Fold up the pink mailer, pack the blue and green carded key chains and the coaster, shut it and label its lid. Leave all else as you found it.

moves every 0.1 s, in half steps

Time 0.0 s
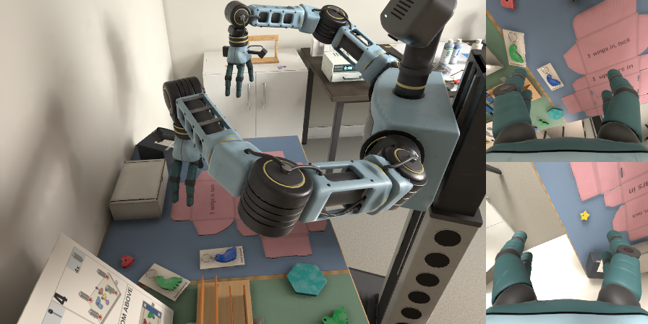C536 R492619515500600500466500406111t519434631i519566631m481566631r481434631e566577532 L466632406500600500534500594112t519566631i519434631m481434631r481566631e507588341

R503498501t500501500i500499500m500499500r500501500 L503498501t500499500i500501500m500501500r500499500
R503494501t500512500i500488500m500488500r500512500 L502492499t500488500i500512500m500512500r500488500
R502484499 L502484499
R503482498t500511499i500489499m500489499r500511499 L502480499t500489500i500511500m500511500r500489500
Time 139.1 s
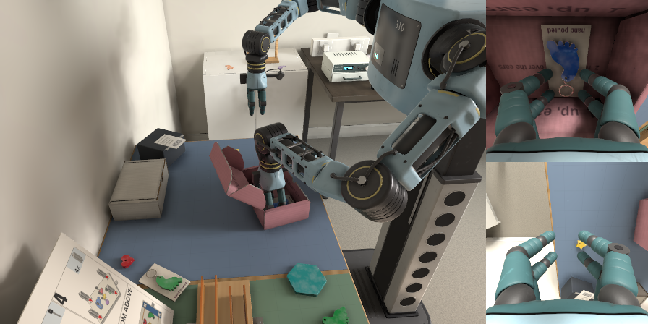C536 R506639512500600500506500400032t519476631i519524631m481524631r481476631e556561565 L512672427500600500530500405038t518526631i519472631m481472631r481526630e553606363

L501492502t500508501i500495501m500495501r500508501
L499486503t500517501i500486501m500486501r500516501
L499468505t500517501i500484501m500484501r500518501
L500448507i500488500r500512500
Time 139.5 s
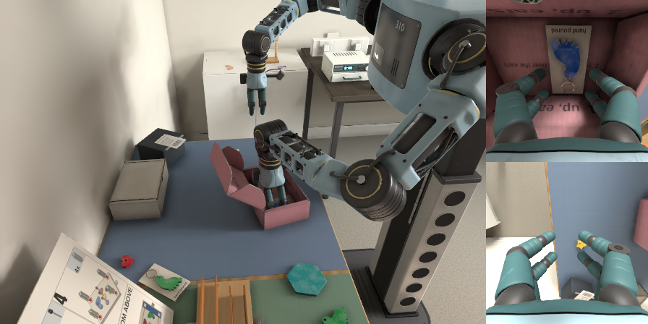C536 R506639512500600500506500400032t519476631i519524631m481524631r481476631e556561565 L512669427500600500530500405065t518541632i519460632m481460632r481540631e553605363

L501418509
L506398506500502500500
L533402485500504500500
L561422458500508500500
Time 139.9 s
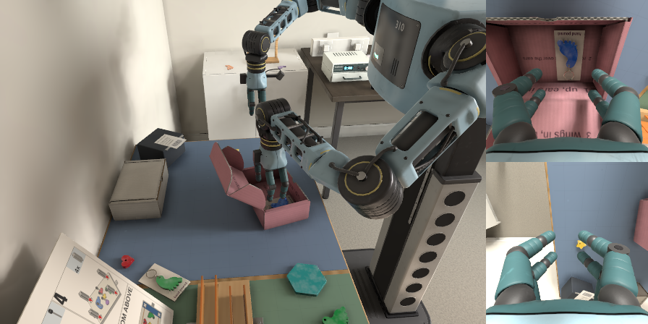C536 R506639513500600500506500400032t519476631i519524631m481524631r481476631e556561565 L513654428499600500529500404071t518544632i519457631m481457631r481543631e551602361

L582446424499510498500
L585462397499512498500
L567470375501514497500
L546470360499516498500
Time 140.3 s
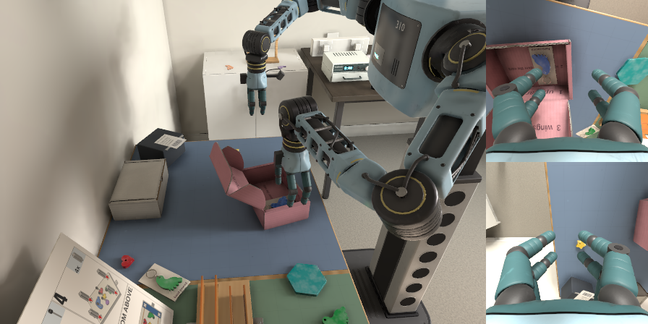C536 R506639512500600500506500400032t519476631i519524631m481524631r481476631e556561565 L525647412499600501523501403071t518544632i519456631m481457631r481543631e559598346

L527470352499518498500
L513468349499520498500
L490470354499518498500
L466470359499516498500
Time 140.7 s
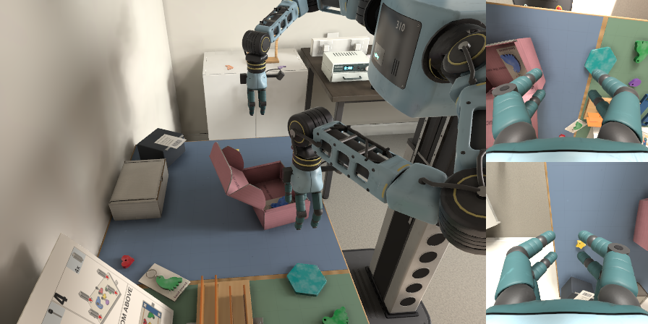C536 R506639512500600500506500400032t519476631i519524631m481524631r481476631e556561565 L526642388500600501513501401071t518544632i519456631m481457631r481543631e573586329

L437474370497514499500
L419476386497514499500
L432482420
hold
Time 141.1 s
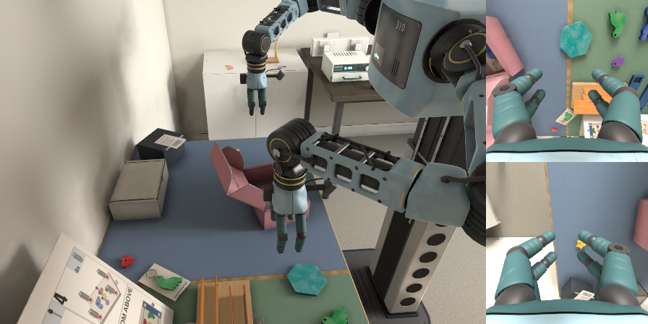C536 R506639512500600500506500400032t519476631i519524631m481524631r481476631e556561565 L515639371501600501506501400071t518544632i519456631m481457631r481543631e577579325

hold
hold
hold
hold
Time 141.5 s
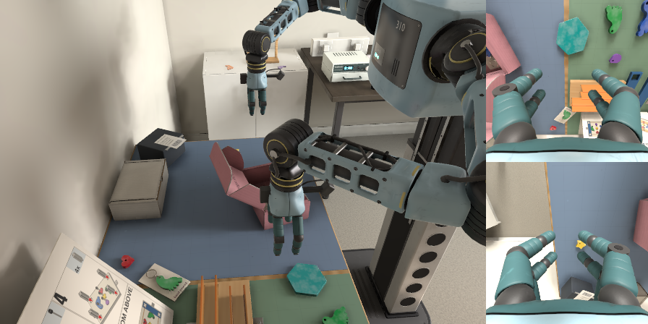C536 R506639512500600500506500400032t519476631i519524631m481524631r481476631e556561565 L514639370500600500506500400071t518544632i519456631m481457631r481543631e576579325

hold
hold
L500500500
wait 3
B503503497
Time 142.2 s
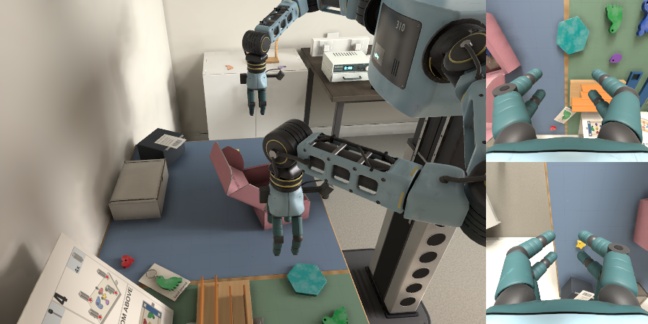C536 R506639512500600500506500400032t519476631i519524631m481524631r481476631e556561565 L514639370500600500506500400071t518544632i519456631m481457631r481543631e576579325

B512510487
L500500500 B524521474
B536530463
L492506491502500499500 B542535458
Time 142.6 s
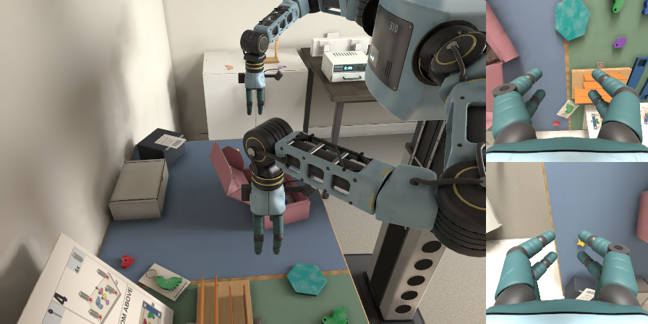C536 R503639512500600500499500400032t519476631i519524631m481524631r481476631e555561561 L502638370500600499499499400071t518544632i519456631m481457631r481543631e560579320

B543535457
L500500500 B538531461
B529524470
B515513484
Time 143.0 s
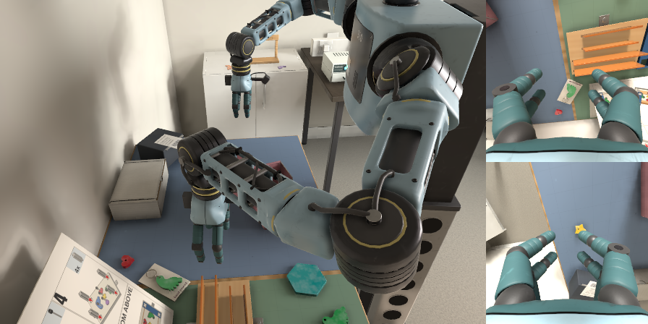C536 R493639508500600501489501401032t519476631i519524631m481524631r481476631e553561553 L477640367501600500488501401071t518544632i519456631m481457631r481543631e531579313

hold
hold
hold
hold
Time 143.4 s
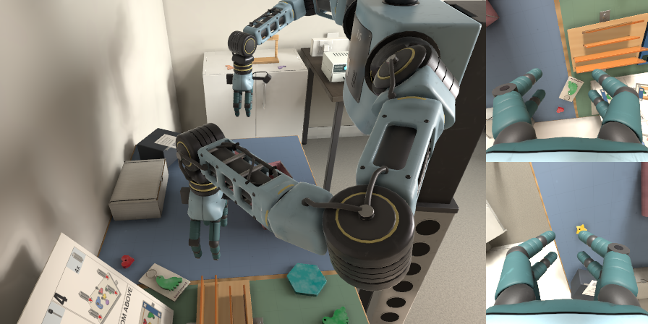C536 R495639510500600500488500401032t519476631i519524631m481524631r481476631e554561553 L477638368500600500488500401071t518544632i519456631m481457631r481543631e530579313

hold
hold
hold
hold
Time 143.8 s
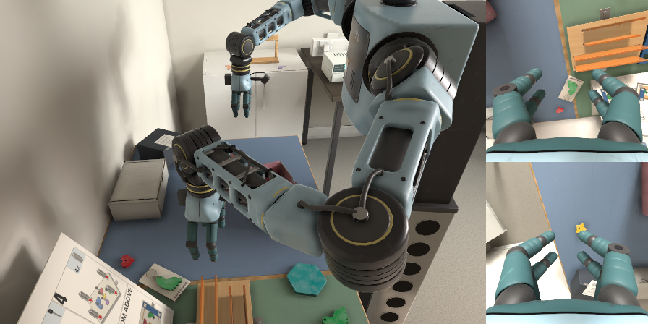C536 R494639509500600500488500401032t519476631i519524631m481524631r481476631e553561552 L476639368500600500488500401071t518544632i519456631m481457631r481543631e529579313

hold
hold
hold
L483508541500508500500
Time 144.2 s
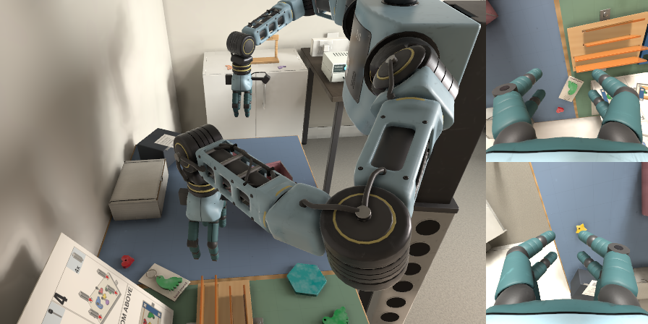C536 R494639509500600500488500401032t519476631i519524631m481524631r481476631e553561552 L476639368500600500488500401071t518544632i519456631m481457631r481543631e529579313

L463518581500516500500
L435530601500526500500
L411538589500532500500
L392544554501536502500
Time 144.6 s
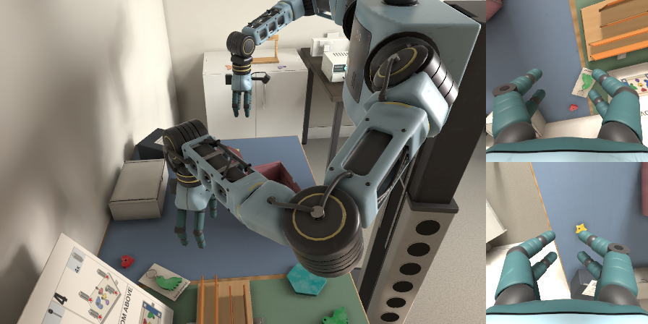C536 R494639509500600500488500401032t519476631i519524631m481524631r481476631e553561552 L468643381501600500476500403071t518544632i519456631m481457631r481543631e519587324

L382548518499540503500
L386544474500538504500
L399542438499534503500
L421546424500526504500
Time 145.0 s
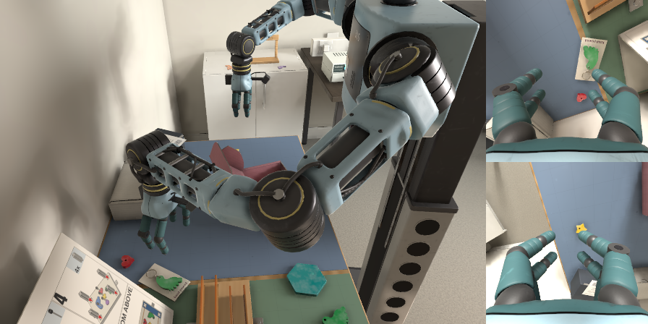C536 R494639509500600500488500401032t519476631i519524631m481524631r481476631e553561552 L449650380501600500457501410071t518544632i519456631m481457631r481543631e511589335

L445554428499518503500
L468544452
L486526473499504503500
hold
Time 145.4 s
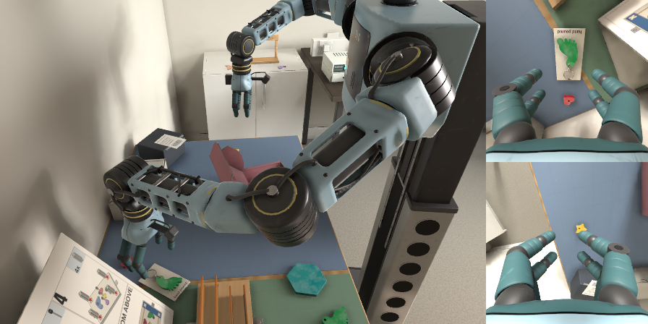C536 R494639509500600500488500401032t519476631i519524631m481524631r481476631e553561552 L442658372501600500450501413071t518544632i519456631m481457631r481543631e509590337

hold
hold
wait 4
L503498498
hold
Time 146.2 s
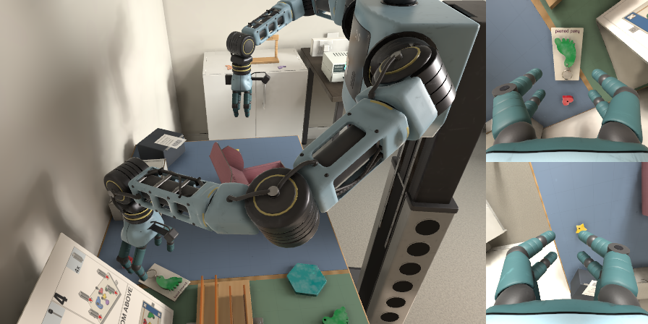C536 R494639509500600500488500401032t519476631i519524631m481524631r481476631e553561552 L442658371500600500450500413071t518544632i519456631m481457631r481543631e510590337

hold
L502498499
hold
L502504499t500496500i500504500m500504500r500495500
L502532499
L502562499t500496500i500504500m500504500r500495500
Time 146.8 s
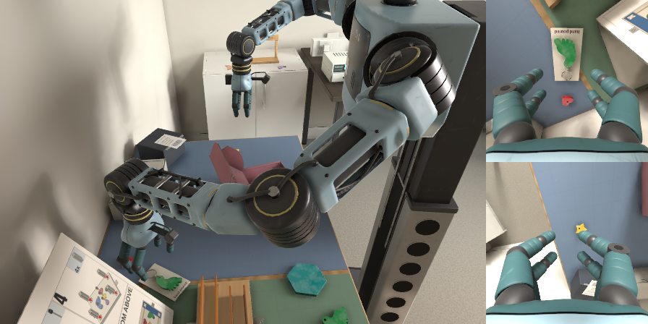C536 R494639509500600500488500401032t519476631i519524631m481524631r481476631e553561552 L442659371500600500450500413066t518541632i519459631m481459631r481540631e510590337

L503578501t500496500i500505500m500504500r500495500
L503576501t500496500m500504500r500495500
L503556501t500496500i500505500m500505500r500495500
L502536499t500495500i500505500m500505500r500495500
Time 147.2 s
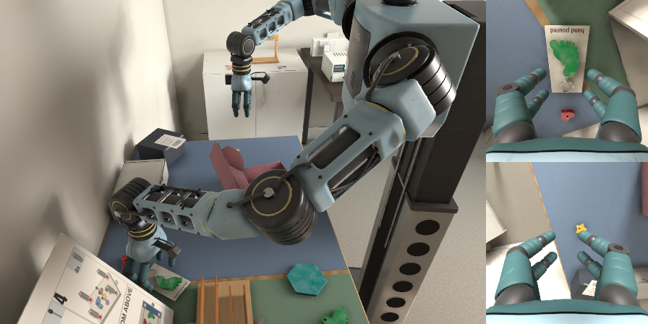C536 R494639509500600500488500401032t519476631i519524631m481524631r481476631e553561552 L442671371500600500450500413057t518536632i519463631m481463631r481535631e509594342

L503518501t500495500i500505500m500505500r500495500
Lt500495500i500505500m500505500r500495500
Lt500498500i500505500m500505500r500499500
Lt500497499i500504499m500504499r500496499
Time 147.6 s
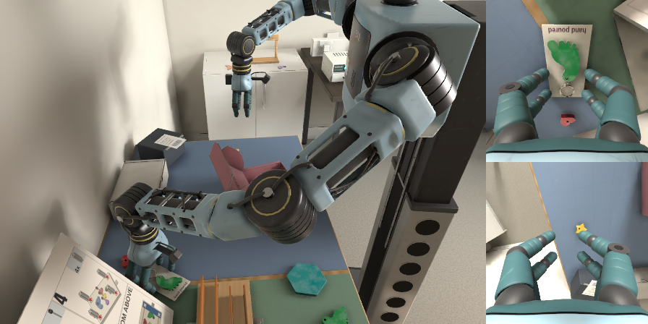C536 R494639509500600500488500401032t519476631i519524631m481524631r481476631e553561552 L442673371500600500450500413049t518533632i519467632m481467632r481532631e509595343

Lt500494498i500509498m500509498r500491498
hold
Lt500493499i500510498m500510498r500490498
Lt500494500i500509499m500509499r500490499
Lt500494499i500509498m500509498r500489498
Lt500493499i500511498m500511498r500488498
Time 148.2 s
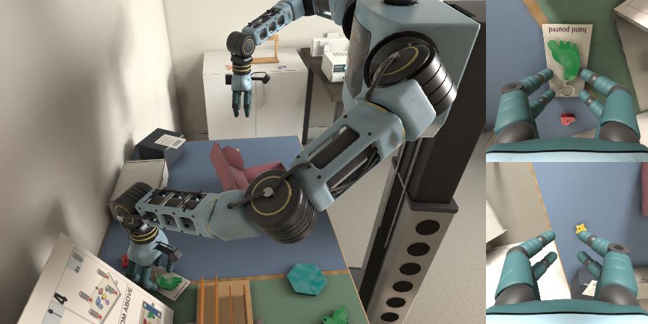C536 R494639509500600500488500401032t519476631i519524631m481524631r481476631e553561552 L442673371500600500450500413038t518527630i519473630m481473630r481527631e509595343

Lt500492498i500512497m500512497r500486497
Lt500491498i500514497m500514497r500485496
L502498499r500484496
L502490499
L502474499
L502452499
L503426498
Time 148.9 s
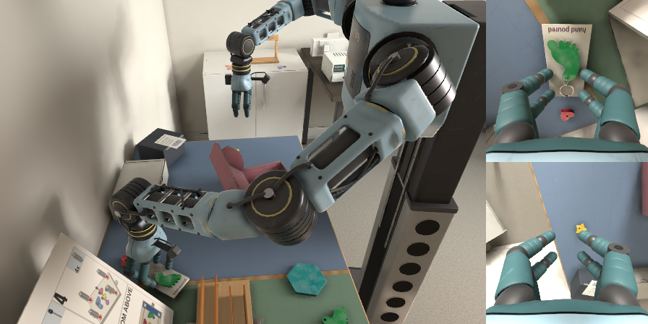C536 R494639509500600500488500401032t519476631i519524631m481524631r481476631e553561552 L441668371500600500450500413038t518527630i519473631m481473631r481527631e510594341

L504410500e496466470
L503426498
hold
hold
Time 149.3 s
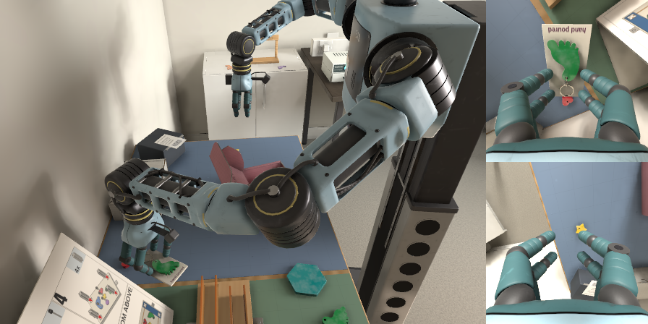C536 R494639509500600500488500401032t519476631i519524631m481524631r481476631e553561552 L442658371500600500450500413038t518526630i519472631m481473631r481527631e509589337

L502494499
hold
hold
hold
L518448517500494500500
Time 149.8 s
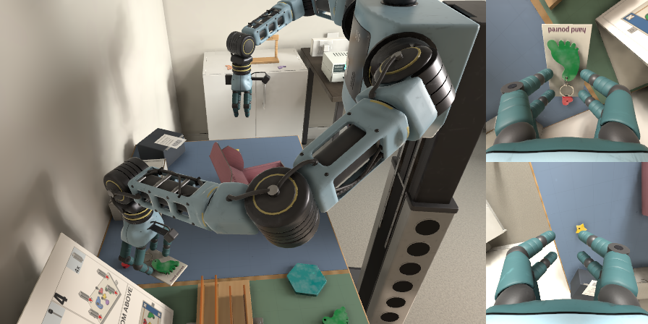C536 R494639509500600500488500401032t519476631i519524631m481524631r481476631e553561552 L442658371500600500450500413038t518526630i519472631m481473631r481527631e509589336

L532398534500488500500
L548356548500484500500
L556344553500482500500
L561348559500478500500
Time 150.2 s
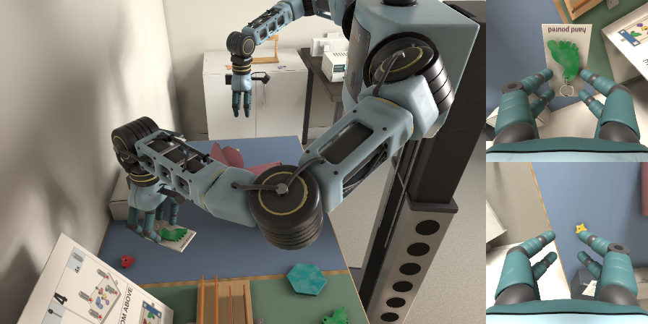C536 R494639509500600500488500401032t519476631i519524631m481524631r481476631e553561552 L449636378499600500458500409038t518526630i519472631m481473631r481527631e510585332

L566360565501476497500
L573382573501474497500e484474508
L582402584501472497500e478464511
L595426594501468497500e474458516
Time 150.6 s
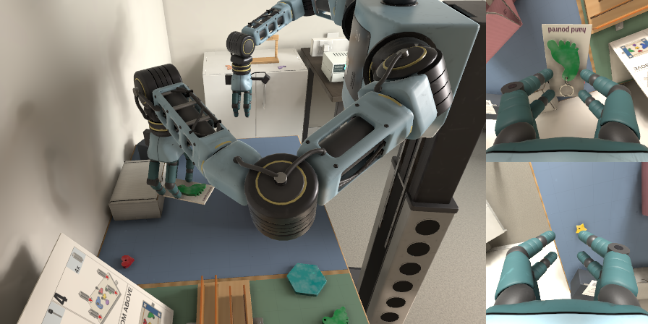C536 R494639509500600500488500401032t519476631i519524631m481524631r481476631e553561552 L460618390499600500471500404038t518526630i519472631m481473631r481527631e508580332

L606446604501464497500e470454523
L614468613501460497500e465460538
L619488619501458497500e463474551
L618510618501458497500e464494564
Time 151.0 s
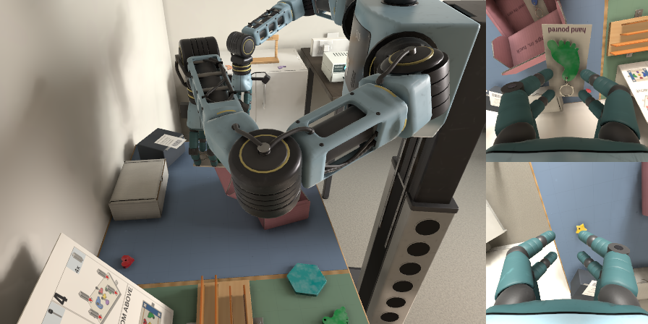C536 R494639509500600500488500401032t519476631i519524631m481524631r481476631e553561552 L477613408499600500492499400038t518526630i519472631m481473631r481527631e503574337

L614528613502460499500e468512574
L606552604502462499500
L598574595502466499500
L586600583502470499500
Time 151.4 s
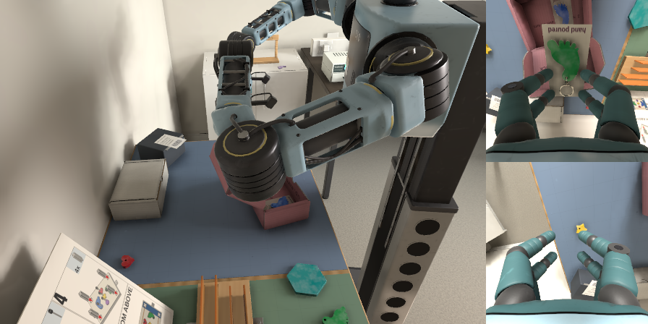C536 R494639509500600500488500401032t519476631i519524631m481524631r481476631e553561552 L493621425500600499513499401038t518526630i519472631m481473631r481527631e499577349

L576622575502474499500
L568640566503476498500
L561648559503480498500
L551648546503484501500
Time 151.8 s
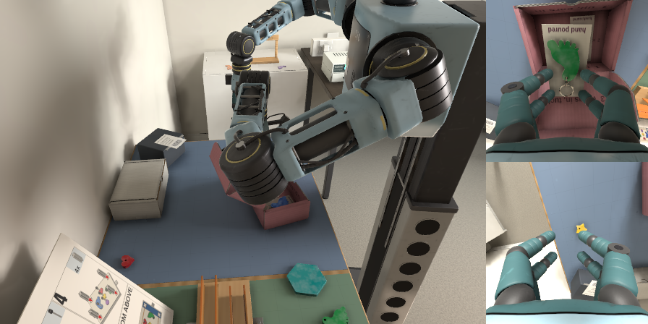C536 R494639509500600500488500401032t519476631i519524631m481524631r481476631e553561552 L503643436501600499526499403038t518526630i519472631m481473631r481526631e500588359

L540644534503488501500
L527638521
L515626510503496501500
L508596502
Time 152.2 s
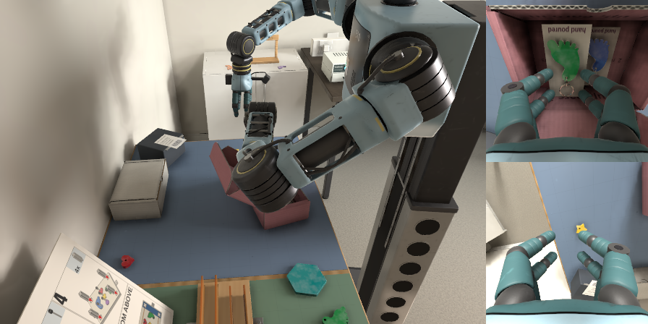C536 R494639509500600500488500401032t519476631i519524631m481524631r481476631e553561552 L507665440501600500530499405038t518526630i519472631m481473631r481526631e505598364

L503564498
L502534499
L502514499
hold
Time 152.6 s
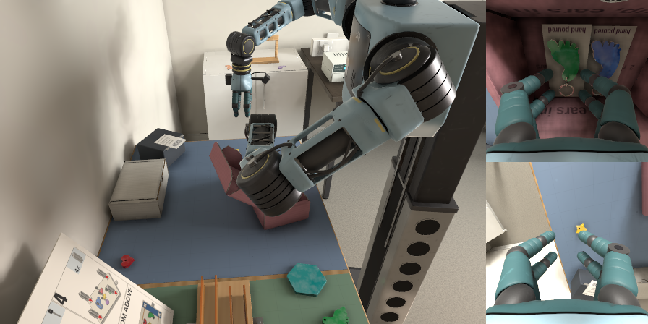C536 R494639509500600500488500401032t519476631i519524631m481524631r481476631e553561552 L508671440500600500530500405038t518526630i519472631m481473631r481526631e507601365

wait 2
Lt500495499i500511498m500511498r500489498
L501498497t500509502i500495502m500495502r500505502
L502494496t500525502i500477502m500477502r500524502
L503486493t500530500i500470500m500470500r500530500
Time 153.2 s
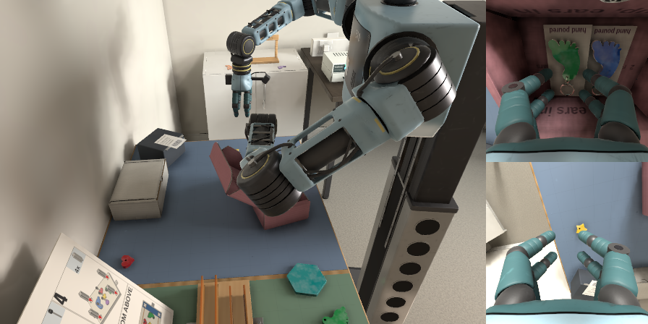C536 R494639509500600500488500401032t519476631i519524631m481524631r481476631e553561552 L508671440500600500530500405052t518536632i519467633m481467633r481531632e507601364

L504470491t500523498r500531497
L504448488t500510499r500523496
L505416485r500508499
L507386481r500499500
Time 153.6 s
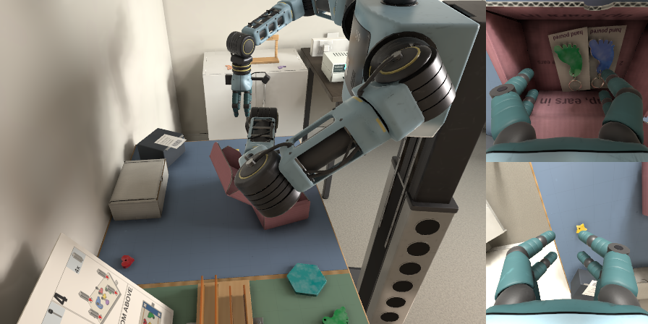C536 R494639509500600500488500401032t519476631i519524631m481524631r481476631e553561552 L508664439500600501530501405097t518558631i519444631m481444631r481562630e506599362

L507362484
L506358487r500496501
L505394492
L501440495
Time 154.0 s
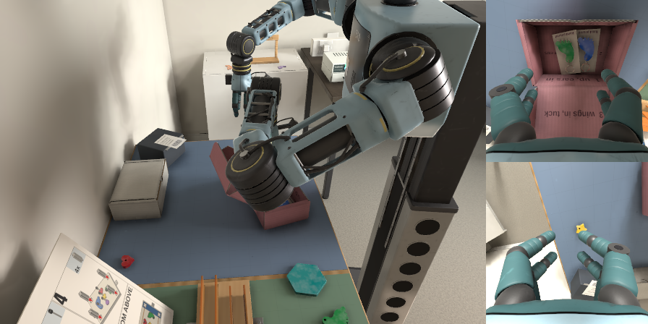C536 R494639509500600500488500401032t519476631i519524631m481524631r481476631e553561552 L509643437500600501530501405098t518557632i519443631m481443631r481558631e502593360

hold
hold
hold
hold
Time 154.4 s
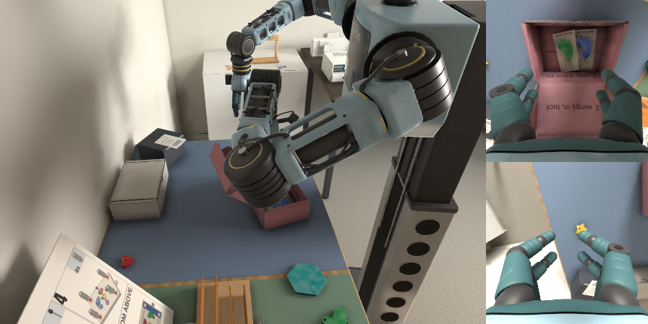C536 R494639509500600500488500401032t519476631i519524631m481524631r481476631e553561552 L509640436500600500530500405098t518557632i519443631m481443631r481557631e501592360

B499499503
B496495512
B491488524
L504498500 B485481538
